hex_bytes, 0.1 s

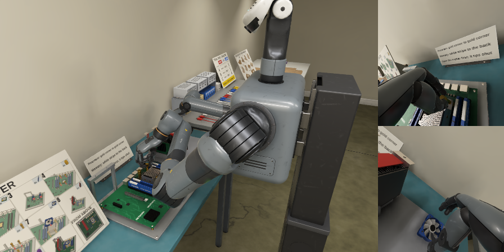R -84 648 1331, 0 100 -1, -89 0 45, 76, tips 17 0 123, 28 93 125, 6 93 124, -13 41 67. L -180 621 947, 0 100 0, 96 0 29, 9, tips 17 -33 124, 25 -58 125, 6 -58 125, -13 -40 66. Base. Camera 702, 0 43 90, 100 0 0

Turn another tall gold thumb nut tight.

80080080080080080035C8008008008008008008008008008008008008008008007F77F7877F2A7FD7D17F57FF8177FD800800800800800800800800800
